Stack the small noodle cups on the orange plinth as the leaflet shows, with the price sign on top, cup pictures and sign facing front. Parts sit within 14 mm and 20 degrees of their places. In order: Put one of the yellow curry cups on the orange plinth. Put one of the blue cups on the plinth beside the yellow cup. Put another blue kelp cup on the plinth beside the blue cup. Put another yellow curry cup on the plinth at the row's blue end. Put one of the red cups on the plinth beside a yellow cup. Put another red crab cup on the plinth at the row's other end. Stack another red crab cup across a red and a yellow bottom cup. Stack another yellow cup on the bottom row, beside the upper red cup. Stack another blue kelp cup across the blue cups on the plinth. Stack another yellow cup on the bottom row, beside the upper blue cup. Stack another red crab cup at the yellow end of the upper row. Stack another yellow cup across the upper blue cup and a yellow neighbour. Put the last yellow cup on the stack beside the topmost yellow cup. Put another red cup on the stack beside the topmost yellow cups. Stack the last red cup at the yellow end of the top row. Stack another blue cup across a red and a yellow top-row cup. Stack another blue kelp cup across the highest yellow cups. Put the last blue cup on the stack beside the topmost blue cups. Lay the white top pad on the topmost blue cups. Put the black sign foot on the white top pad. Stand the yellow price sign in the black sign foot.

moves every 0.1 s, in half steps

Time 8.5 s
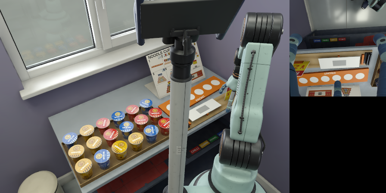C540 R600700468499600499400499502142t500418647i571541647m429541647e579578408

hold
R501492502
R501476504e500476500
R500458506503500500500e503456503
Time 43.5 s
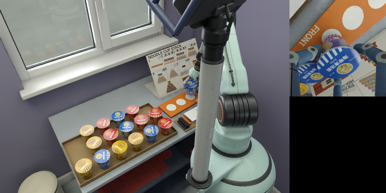C540 R562731540482597514422478558070t500458647i537522646m462522646e571600480

R500536503
R500526500
R499516498
R500510500
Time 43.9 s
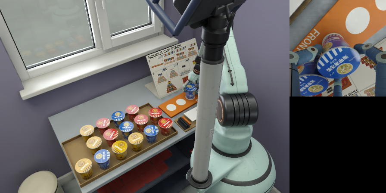C540 R562737540483598511421480558070t500458647i537522646m462522646e571605482

hold
hold
hold
R500502500498500501500t500505499i493496499m507497499
Rt500499500i500500501m500500501
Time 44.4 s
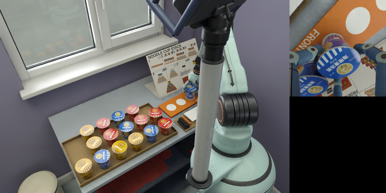C540 R562738540483598511421480558070t500458647i538521646m462522646e571605483

Rt500498500i502501500m498501500
Rt500496500i503502500m496502500
Rt500489500i509505500m491505500
Rt500489500i508505500m492504500
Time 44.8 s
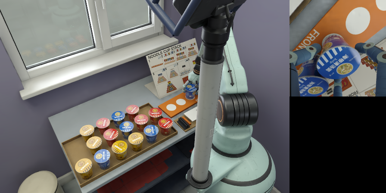C540 R562738540483598511421480558079t500453647i541523647m458524646e571606483

Rt500493500i505503500m495503500
hold
R500484500
R500458500
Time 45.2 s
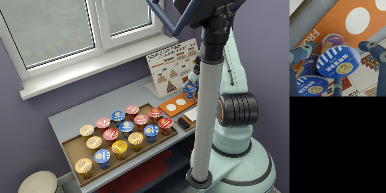C540 R562737540483598511421480558091t500446647i546526647m454527647e571605482

R496438498
R490432495
R470448484499498498500
R440476468
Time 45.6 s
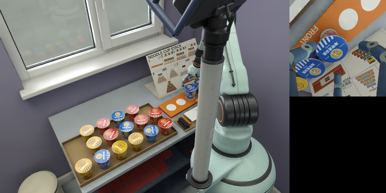C540 R559724538483598511421480558091t500446647i546526647m454527647e569595476

R412496455500496497500
R396502445499494496500
R385504439497494497500
R385504439497492497500
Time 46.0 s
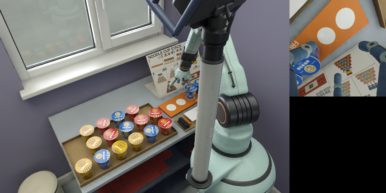C540 R537723526485598510419482555091t500446647i546526647m454527647e556591471

R385504439499492496500
R385502439500492497500
R385502439497490497500
R385504439497490497500
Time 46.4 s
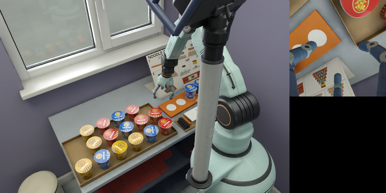C540 R512724513488599508414486550091t500446647i546526647m454527647e541590464

R385504439497490497500
R385504442497490497500
R385504439496490495500
R385504439496490495500
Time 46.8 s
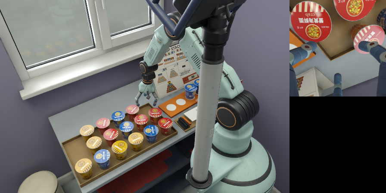C540 R487725499492600505411490544091t500446647i546526647m454527647e526592457

R385502439497490497500
R386504440497490497500
R386504440497490497500
R385504439497490497500
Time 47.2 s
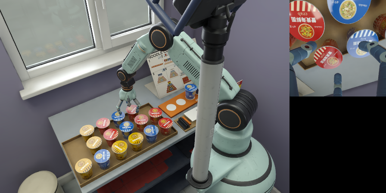C540 R462726486495600503407494537091t500446647i546526647m454527647e512599449

R385504439497490497500
R386504440497490497500
R386504440499492498500
R383504440499494498500
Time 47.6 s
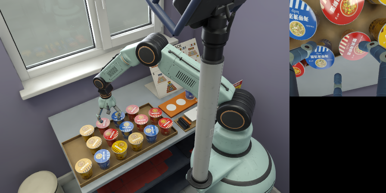C540 R436727472498600501405498530091t500446647i546526647m454527647e498610441

R390504442499494498500
R396504445499494498500
R414502456498496501500
R437502468498498501500
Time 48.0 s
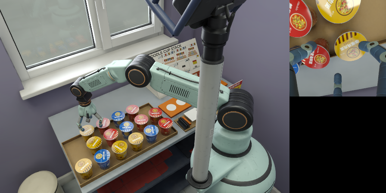C540 R414727460500600500404500526091t500446647i546526647m454527647e488628433

R462502481
hold
R497500500
hold
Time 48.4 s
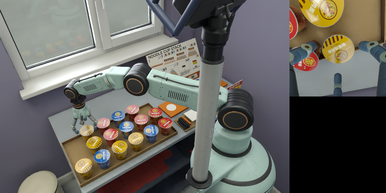C540 R409728457500600500403500526091t500446647i546526647m454527647e486635431

hold
R498520501
R498540501
R500546500
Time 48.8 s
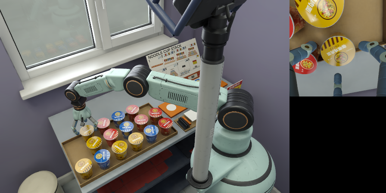C540 R409732458500600500403500526091t500446647i546526647m454527647e486638432

R500540500
R500532500
R500524500
R500512500
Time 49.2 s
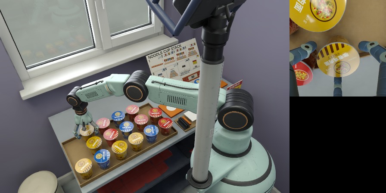C540 R409739457500600500403500526091t500446647i546526647m454527647e485644432

R498504501
hold
hold
Rt500505500i496498500m504497500
hold
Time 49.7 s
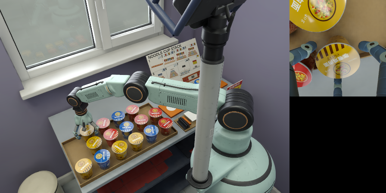C540 R409740458500600500403500526090t500447647i546526647m454527647e485644432

Rt500505500i496498500m504497500
Rt500505500i496498500m504498500
Rt500505500i496498500m504498500
Rt500505500i496498500m504498500
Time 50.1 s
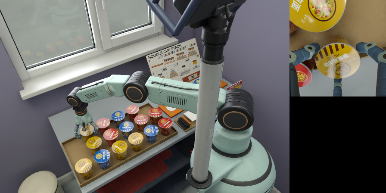C540 R409740458500600500403500526078t500454647i541524647m459524647e485644432

Rt500505500i496497500m504498500
Rt500505500i496497500m504498500
Rt500500499i500499500m504498500
Rt500501500i499499500m501499500
Rt500505499i494496499m505497499
Rt500510499i488494498m510494498
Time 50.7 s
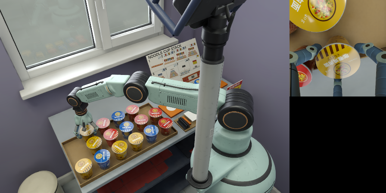C540 R409740458500600500403500526071t500457647i539522647m463522647e485644432

R500496500t500512498i485492497m513493497
R500472500
R500446500
R500426500
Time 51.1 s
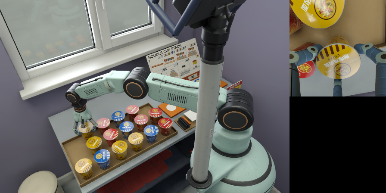C540 R409732458500600500403500526069t500458647i537522647m463521646e485639432

R503420500
R512428505
R525444513
R540460521
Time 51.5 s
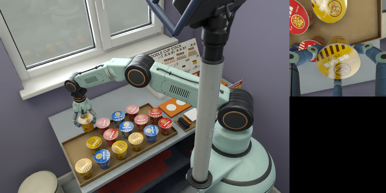C540 R412718460500600500403500526069t500458647i537522647m463521646e488625432

R556472528
R577482539500502500500
R593488549
R603492553499504498500i487491497
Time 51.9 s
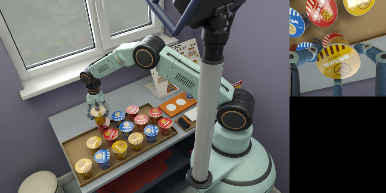C540 R430714469499600500404499527069t500458647i537522647m463521646e497608437

R607494555
R608494557500504497500
R610496555500504497500
R609496554500504500500
